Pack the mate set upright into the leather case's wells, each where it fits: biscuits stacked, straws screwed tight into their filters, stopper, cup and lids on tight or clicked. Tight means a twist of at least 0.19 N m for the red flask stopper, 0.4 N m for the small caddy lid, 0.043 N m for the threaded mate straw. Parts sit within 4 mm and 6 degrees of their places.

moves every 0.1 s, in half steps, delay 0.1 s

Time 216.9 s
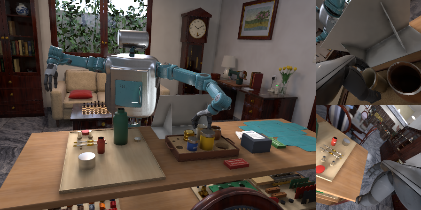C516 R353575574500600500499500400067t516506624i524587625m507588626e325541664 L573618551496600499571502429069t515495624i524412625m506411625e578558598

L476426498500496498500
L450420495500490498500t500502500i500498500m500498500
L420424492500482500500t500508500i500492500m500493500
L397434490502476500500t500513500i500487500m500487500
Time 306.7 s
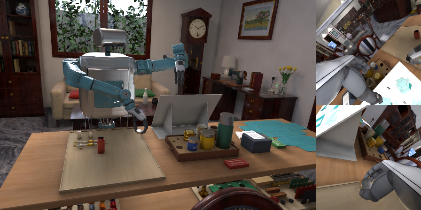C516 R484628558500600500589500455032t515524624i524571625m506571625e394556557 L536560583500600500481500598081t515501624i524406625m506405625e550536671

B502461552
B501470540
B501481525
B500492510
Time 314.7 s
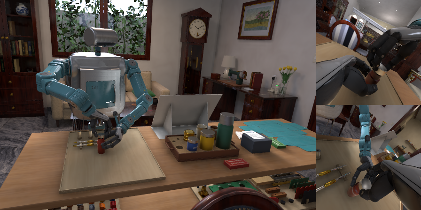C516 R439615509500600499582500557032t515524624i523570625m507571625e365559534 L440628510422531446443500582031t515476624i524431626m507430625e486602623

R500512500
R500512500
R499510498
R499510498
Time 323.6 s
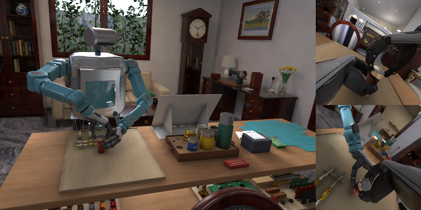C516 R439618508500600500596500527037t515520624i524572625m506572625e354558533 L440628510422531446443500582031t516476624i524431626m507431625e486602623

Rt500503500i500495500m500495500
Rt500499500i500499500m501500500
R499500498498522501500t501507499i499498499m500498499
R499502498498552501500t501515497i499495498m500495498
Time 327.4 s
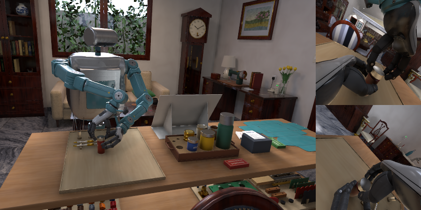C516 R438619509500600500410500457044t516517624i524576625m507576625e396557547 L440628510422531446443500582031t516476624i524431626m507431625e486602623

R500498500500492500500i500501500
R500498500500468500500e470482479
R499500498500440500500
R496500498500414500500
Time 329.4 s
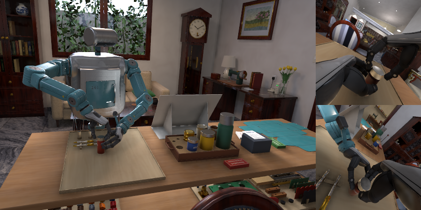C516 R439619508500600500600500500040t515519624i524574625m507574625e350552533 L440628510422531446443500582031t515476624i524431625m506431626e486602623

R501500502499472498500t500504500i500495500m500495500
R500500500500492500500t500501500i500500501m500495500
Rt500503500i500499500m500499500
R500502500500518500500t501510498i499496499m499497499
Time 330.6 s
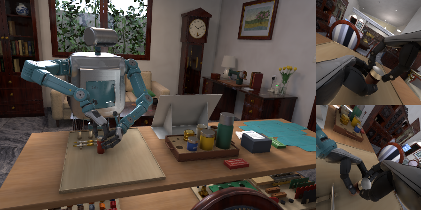C516 R438619508500600500582500442031t514524624i524571625m506569625e350546533 L440628510422531446443500582031t515476624i524431625m506430626e486602623

R499502498500594500500
R500502500500604500500e567508504
R498502501500608500500
R498502501501610502500
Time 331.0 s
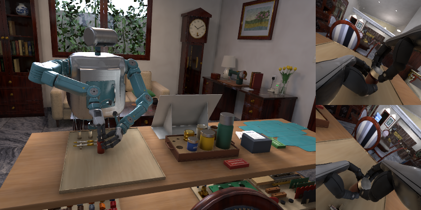C516 R438619508501600500527500404031t514524624i524570625m506569625e359548533 L440628510422531446443500582031t516476624i524431625m506430626e486602623

R498502501501610502500e597520522
R500502503500608503500
R501502502498608501500
R500502503498602501500 Lm500510496
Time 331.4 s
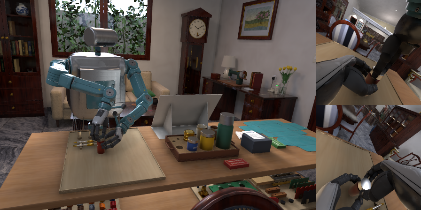C516 R438619509500600500452500412031t514523624i524570625m506569625e377552537 L440628510422531446443500582031t515476624i524431625m506430626e486602623

R500502503501586502500e576522541
R500502503501562502500
R500502500498530501500
hold
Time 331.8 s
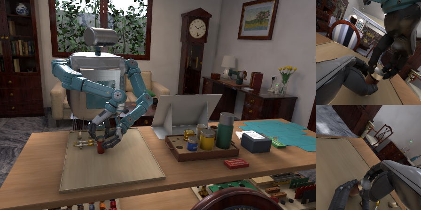C516 R438619509500600500413500451031t514523624i524570625m506569625e393557545 L440628510422531446443500582031t515477624i524431625m507431625e486602623

R499502498500500500500
hold
R500502500
Rt502515497i499493499m500493498
R500500500t501506499i499497499m500497499
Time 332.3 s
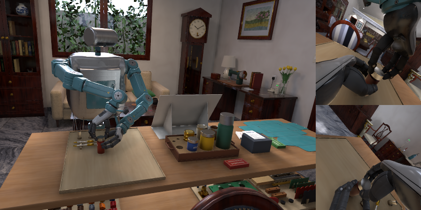C516 R438619509500600500413500451031t514523624i524570625m506569625e394557546 L440628510422531446443500582031t515477624i524431625m507431625e486602623

Rt500499500i500501500m500501500
Rt500499500
Rt500499500i500502500m500502500
Rt500499500i500503500m500503500
Rt500496500i500505500m500506500
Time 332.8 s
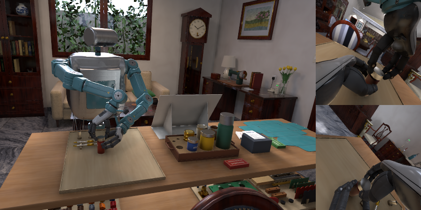C516 R438619509500600500413500451036t514520624i524572625m506571625e394557546 L440628510422531446443500582031t515477624i524431625m507431625e486602623

Rt500495500
hold
Rt501499500
Rm500501500 Lt503480494
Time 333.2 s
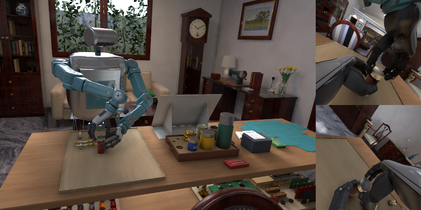C516 R438619509500600500413500451045t514516624i524576625m506576625e394557546 L440628510422531446443500582031t515477624i524431625m507431625e486602623

R500498500
R500498500500498500500
R499498498500476500500
R499500498500446500500
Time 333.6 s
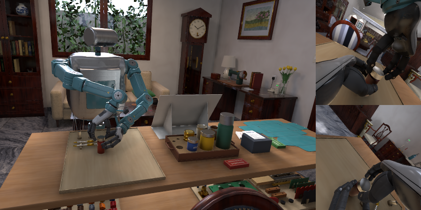C516 R438619509500600500413500451045t515516624i524577625m506577625e394557546 L440628510422531446443500582031t516477624i524431625m507431625e486602623

R499500498500418500500e428474461
R499500498500402500500
R499500498500394500500
R499500498502392499500e406472469
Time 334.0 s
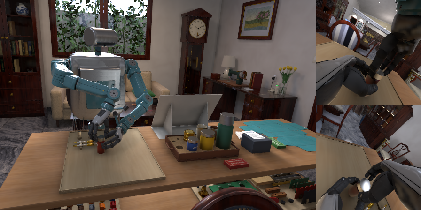C516 R438619509499600500449499414045t515516624i524577625m506577625e381553539 L440628510422531446443500582031t516477624i524431625m507431625e486602623

R500500500502392499500
R502498499502392499500
R502500499502390499500e414488490
R500500497502392499500
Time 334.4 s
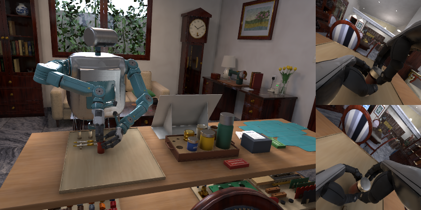C516 R438619509499600500524500403045t515516624i524577625m506577625e362549533 L440628510422531446443500582031t516477624i524431625m507431625e486602623

R500500497502406499500e450488499
R500500497502420499500e471482501
R503500498502428499500
R502498496500432497500
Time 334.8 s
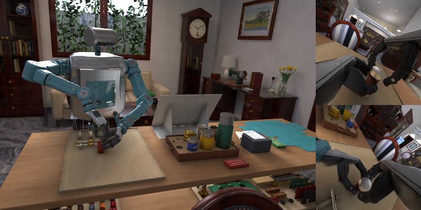C516 R438619509499600500581501441045t515516624i524577625m506577625e351545533 L440628510422531446443500582031t516477624i524431625m507431625e486602623

R502498496499436498500
R502500499499436498500e499552498
R503500500500434500500t500505500i500495500m500495500
R500502500500430500500 Lt501480495
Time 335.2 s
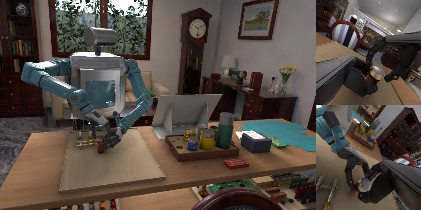C516 R439619508500600500599500484045t515516624i524577625m506577625e350550533 L440628510422531446443500582031t516477624i524431625m507431625e486602623

R501498502500440497500t500505500i500495500m500495500
R502500503502468499500t500504500i500495500m500495500
R501500502500490500500t500504500i500495500m500495500
Rt500499500i499500500m500495500
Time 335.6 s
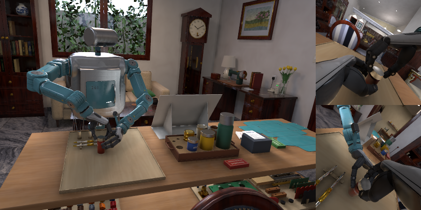C516 R439619508501600501598499522035t515521624i524571626m506571625e354558533 L440628510422531446443500582031t516477624i524431625m507431625e486602623

R499500498498512501500t500506499i499497499m500498499
R499502498498538501500t501514497i499494498m500496498
R496502498498560501500t501521495i499491498m500493497
R497502500500568500500t502519495i499491498
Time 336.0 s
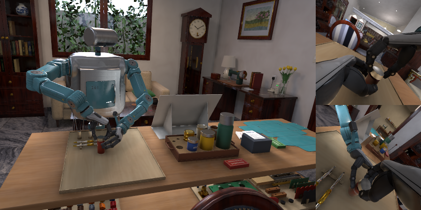C516 R439619508500600500599500511033t515522624i524570625m506569625e352557533 L440628509422531446443500582031t516477624i524431625m507431625e486602623

R497502500500568500500i499490498m500492497
R498502501502570499500e493472500
R498502501502572499500m499491497
R497502500500574500500
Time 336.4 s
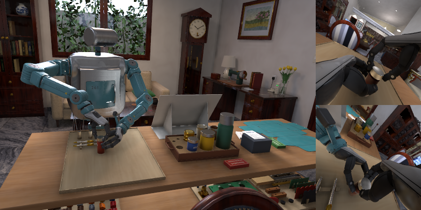C516 R438619508500600500593500463031t515523624i525570625m507569625e349549533 L440628510422531446443500582031t516477624i524431625m507431625e486602623

R499502498500580500500
R500502500500592500500
R500502500500602500500e566508502
R500502500498606501500
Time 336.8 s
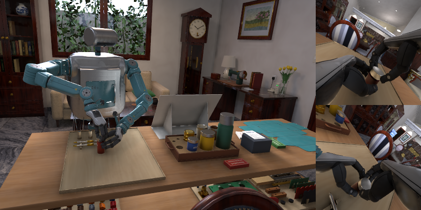C516 R438619508500600500558500419031t515523624i525570625m506569625e353550533 L440628510422531446443500582031t516477624i524431625m507431625e486602623

R498502501498608501500
R498502501500608500500e594516519
R498502501500606500500
R501502502501606502500
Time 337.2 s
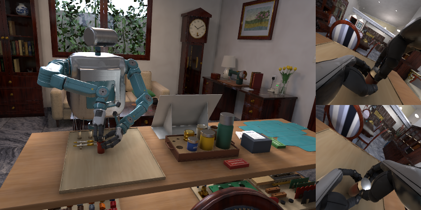C516 R438619509501600500486500401031t515523624i525569625m506568625e370553535 L440628510422531446443500582031t516477624i524431625m507431625e486602623

R500502503500600503500
R500502503500584503500e577518539
R500502503498560501500
R498502501500530500500
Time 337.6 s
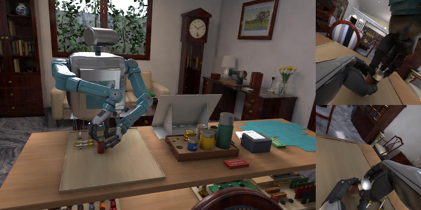C516 R438620509500600500422500438031t515523624i525569625m506568625e390558544 L440628510422531446443500582031t516477624i524431625m507431625e486602623

hold
R500502500
hold
Rt502515497i498492498m500494498 Lt503476493i498511497m499511496
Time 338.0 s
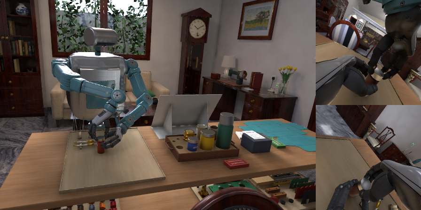C516 R438620509500600500417500444031t515523624i525569625m506568625e391558544 L440628510422531446443500582031t515477624i524431625m507431625e486602623

R500500500t501506499i499497499m500498499 Lt504464487i498517495m499517493
Rt500499500i500501500m500501500 Lt505461484i497519494m499518492
Rt500499500m500501500 Lt505459483i497520493m499520491
R499498498t500499500i500502500m500502500
Rt500498500i500502500m500503500 Li498521493
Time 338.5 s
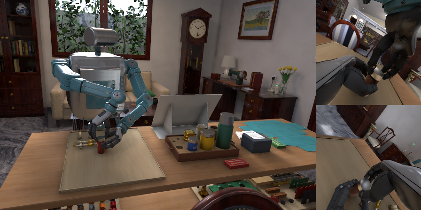C516 R438620509500600500417500444035t515520624i524571625m506569625e391558544 L440628510422531446443500582030t516476624i523432625m507432625e486602623

Rt500496500i500506500m500506500
Rt499496500m500506500
Rt500497500
Rt500499500
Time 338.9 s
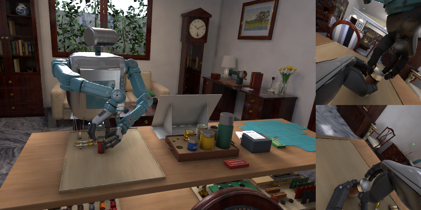C516 R438619509500600500417500444045t515516624i525576625m506576625e391558544 L440628510422531446443500582030t516476624i525432625m507432625e486602623

Rt500501500i499500500
R500500500500498500500
R500500500500480500500
R500500500500456500500
R499500498500432500500
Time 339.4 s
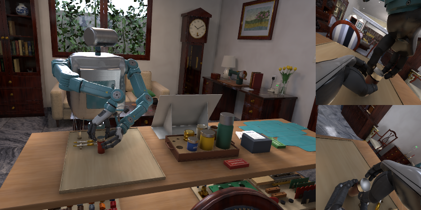C516 R438619509500600500427500432045t515517624i524577625m506577625e387557542 L440628510422531446443500582030t516476624i525432625m507432625e486602623

R499500498500418500500e430476467
R499500498500412500500
R499500498500410500500
R502500499502410499500e420480478
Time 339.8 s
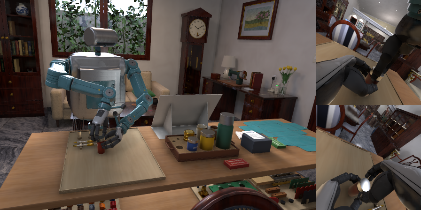C516 R438619509499600500472499404045t515517624i524577625m506577625e376554537 L440628510422531446443500582030t516476624i525432625m507432625e486602623

R502498499502412499500t500502500i500498500m500499500 Lt505461484i497520494m499519492
R502498499502422499500t500508500i500492500m500493500
R499500498500436500500t500512500i500488500m500489500
R499500498499462498500t500507500i500493500m500492500
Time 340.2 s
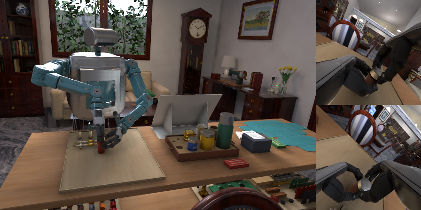C516 R438619509499600500530500405036t515521624i524572625m506573625e361551533 L440628510422531446443500582030t516476624i525432625m507432625e486602623

Rt500508498i500498499m500500499
R500502500502498499500t502523493i499491497m500495497 Lt504462485i497519494m498518493
R502502499502502499500t502529491i498488496m500491496
R500502497500520500500t501524493e518496502
